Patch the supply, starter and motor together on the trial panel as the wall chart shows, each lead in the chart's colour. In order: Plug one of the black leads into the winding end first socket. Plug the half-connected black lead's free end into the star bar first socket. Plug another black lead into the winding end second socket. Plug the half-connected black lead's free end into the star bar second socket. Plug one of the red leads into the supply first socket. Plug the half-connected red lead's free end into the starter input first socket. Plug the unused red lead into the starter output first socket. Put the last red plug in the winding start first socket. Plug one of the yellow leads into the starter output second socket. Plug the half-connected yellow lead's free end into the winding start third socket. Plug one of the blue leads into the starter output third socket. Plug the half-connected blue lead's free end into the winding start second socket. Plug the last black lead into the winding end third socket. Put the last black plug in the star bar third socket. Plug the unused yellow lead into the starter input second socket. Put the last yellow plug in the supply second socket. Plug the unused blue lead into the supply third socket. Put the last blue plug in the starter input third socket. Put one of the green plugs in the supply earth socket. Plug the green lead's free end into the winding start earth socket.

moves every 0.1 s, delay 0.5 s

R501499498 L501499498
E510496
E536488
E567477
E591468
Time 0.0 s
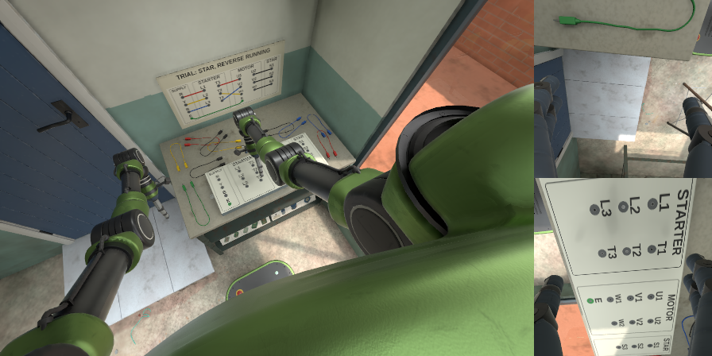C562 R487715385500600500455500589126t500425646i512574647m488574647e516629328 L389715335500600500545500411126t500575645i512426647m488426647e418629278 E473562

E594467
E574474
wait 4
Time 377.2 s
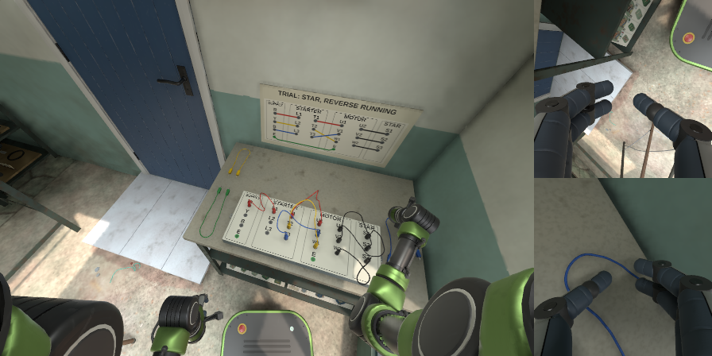C553 R645703346563576515563461433024t500479646i512520647m488520646e568657258 L446714272493590543516544411021t500520645i512481647m488481647e443634180 E500553

R501522500
R501524500
R501523500
R500519499
R500514499
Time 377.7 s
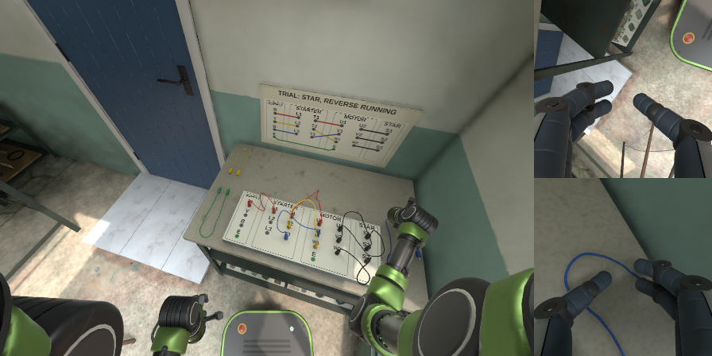C553 R645704346563576516564461433024t500479646i512520647m488520646e568657258 L446714272493590543516544411021t500520645i512481647m488481647e443634180 E500553

R500510500
R501506503
R502503507
R503501512t500499500
R505500516t500498500
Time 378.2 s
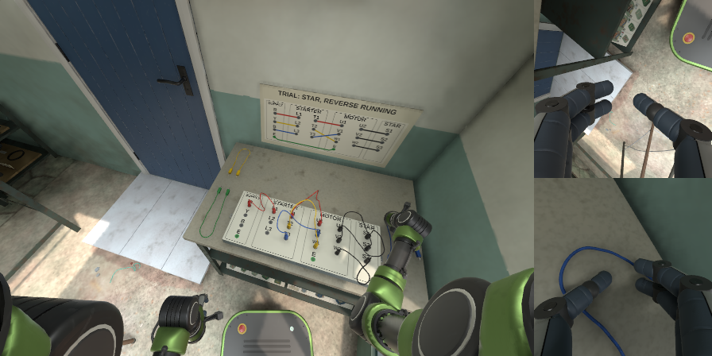C553 R646713346563576516563461433024t500479646i512520647m488520646e568657259 L446714272493590543516544411021t500520645i512481647m488481647e443634180 E500553

R506500520t500497500
R508500524
R509500530t500496501
R510500535
R511500539t500496501
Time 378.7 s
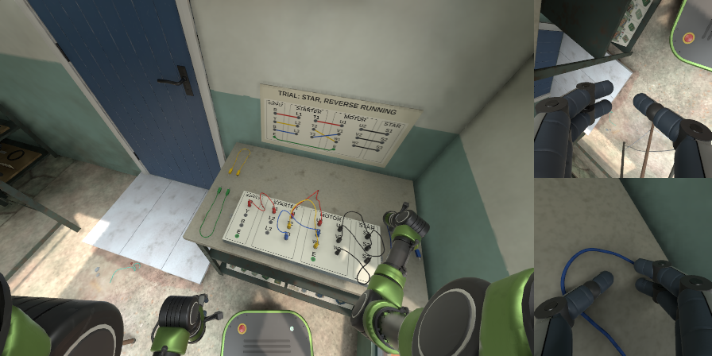C553 R647715349563576516563461433022t500481645i512520647m488520646e569656260 L446714272493590543516544411021t500520645i512481647m488481647e443634181 E500553

R511500541
R510500542t500495501
R508500542t500495502
R504500542
R499500541t500495502
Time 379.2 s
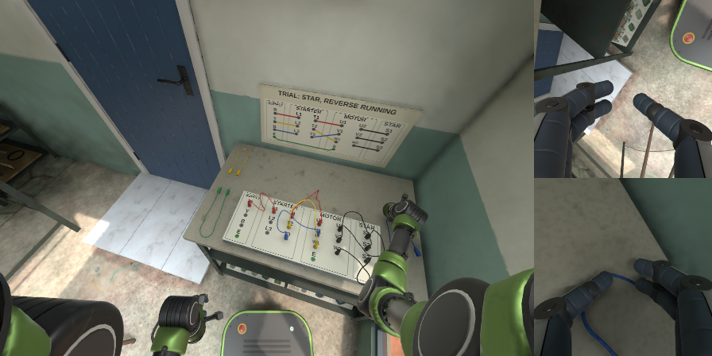C553 R650715359563576516563461433023t500480645i512520647m488520646e575653269 L446714272493590543516544411021t500520645i512481647m488481647e443634181 E500553

R492500540
R486500538t500494502
R478500535
R472501532
R467501529
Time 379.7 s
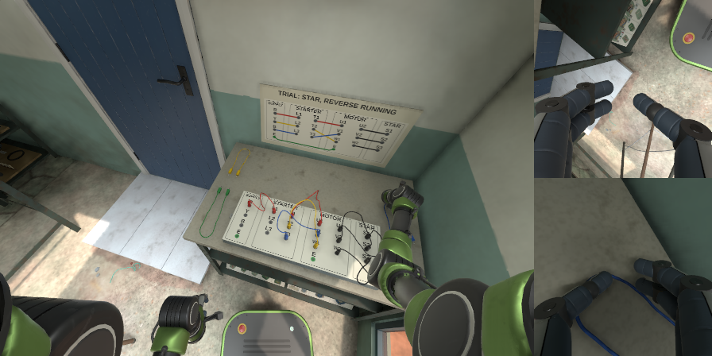C553 R653715375563576515563461433023t500480645i512520647m488520646e583646283 L446714272493590543516544411021t500520645i512481647m488481647e443634181 E500553

R464501526
R462501522
R460501519t500494501
R459501516
R458501514
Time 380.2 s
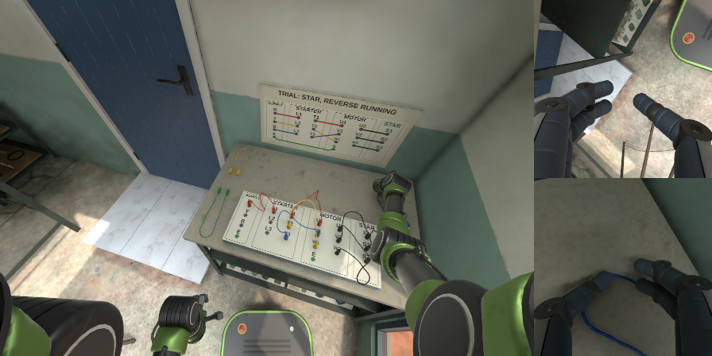C553 R647714389563576516563461433023t500480646i512520647m488520646e585638296 L446714272493590543516544411021t500520645i512481647m488481647e443634180 E500553

R458501512
R458501510
R457501509
R457501507
R457501507
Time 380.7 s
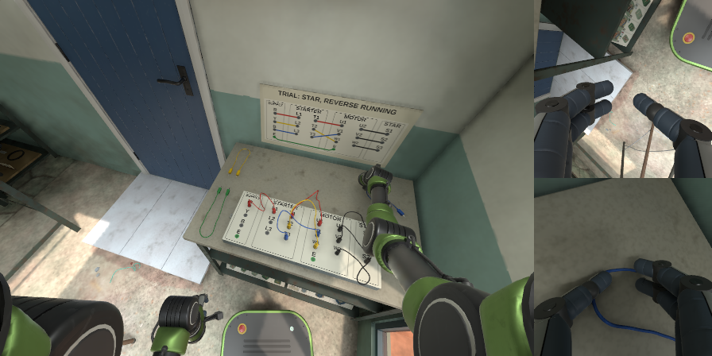C553 R631714398563576516563461433024t500479646i512520647m488520646e579635302 L446714272493590543516544411021t500520645i512481647m488481647e443634180 E500553

R457501506
R457501505
R457501504
R457501503
R456501503
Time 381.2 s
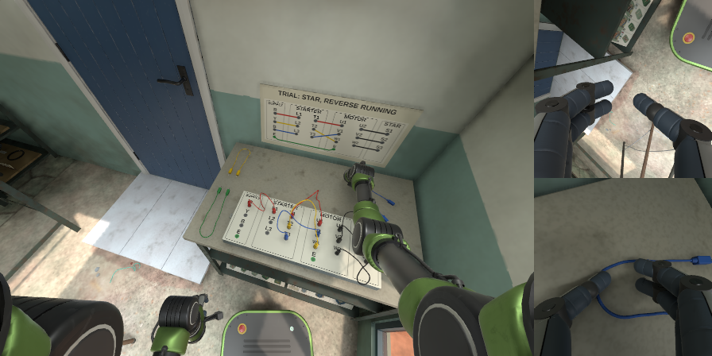C553 R617714402563576516563461433025t500478646i512520647m488520646e573636303 L446714272493590543516544411021t500520645i512481647m488481647e443634180 E500553

R456501502
R456501501t500496501
R457501500
R457501499
R457501498
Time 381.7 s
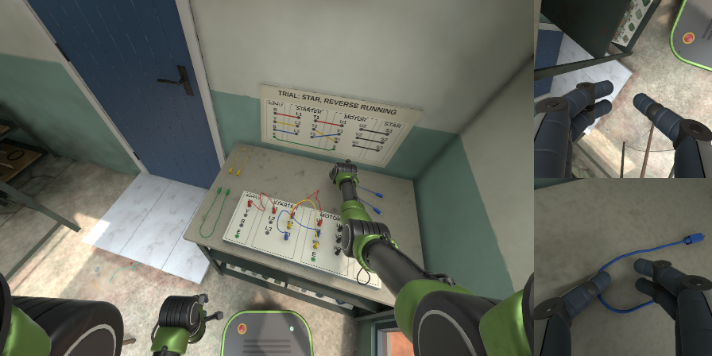C553 R601714404563576516563461433025t500478646i512520647m488520646e566637303 L446714272493590543516544411021t500520645i512481647m488481647e443634180 E500553

R456501497
R454501496t500497501
R454501495
R461501495
R473501496
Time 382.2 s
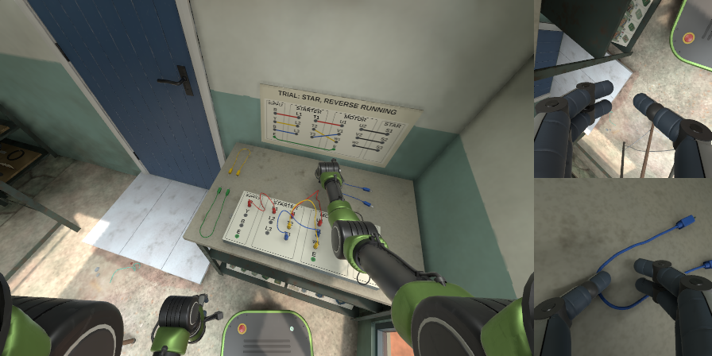C553 R585714405563576516563461433025t500478646i512520647m488520646e559638303 L446714272493590543516544411021t500520645i512481647m488481647e443634180 E500553

R487498497
R498494498
R505485498
R509474498t500499500
R507463499t500502499
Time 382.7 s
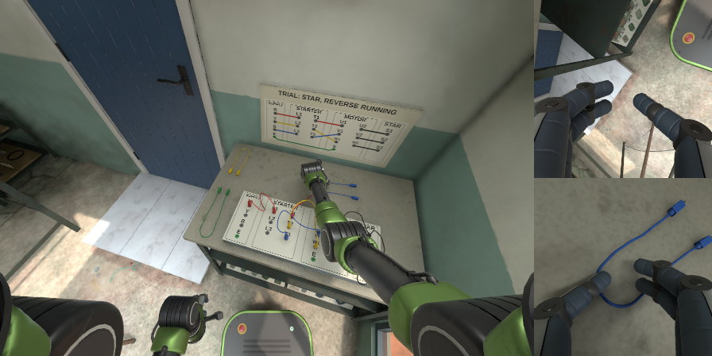C553 R569714405563576516563461433024t500479646i512520647m488520646e552638302 L446714272493590543516544411021t500520645i512481647m488481647e443634180 E500553

R505457499t500503499
R502466499
R501478499
hold
hold
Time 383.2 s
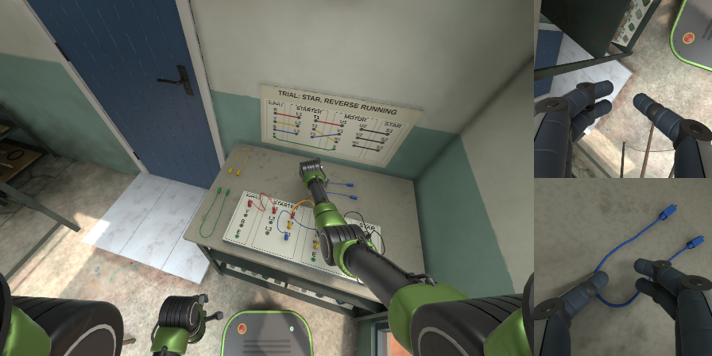C553 R568710404563576516564461433027t500476646i512520647m488520646e552639300 L446714272493590543516544411021t500520645i512481647m488481647e443634180 E500553

hold
R500499499
R500497499
R501488501
R504476504499499500500
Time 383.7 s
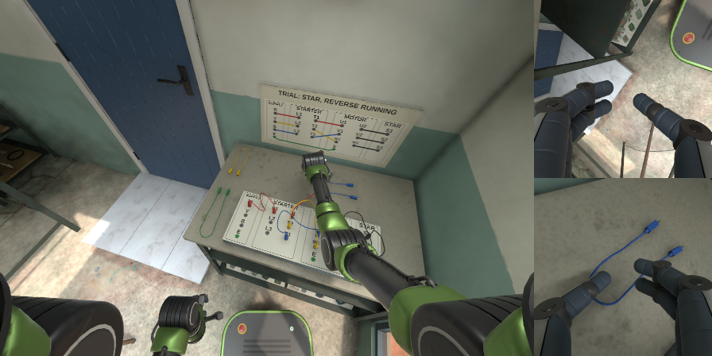C553 R569700404563576516564461433025t500478646i512520647m488520646e552641298 L446714272493590543516544411021t500520645i512481647m488481647e443634180 E500553

R511462511499498499500
R520453518499497499500
R529454525500496499500
R534461528500494500500
R533471527500493501500
R527481523499493501500
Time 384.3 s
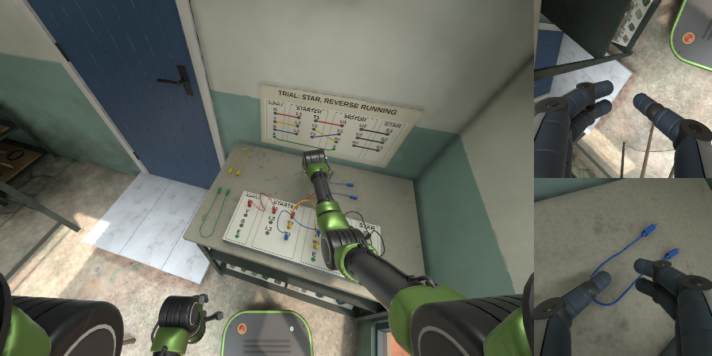C553 R569696405563576516564461434025t500478646i512520647m488520646e552641298 L446714272493590543516544411021t500520645i512481647m488481647e443634180 E500553

R518489515499495501500
hold
hold
hold
hold
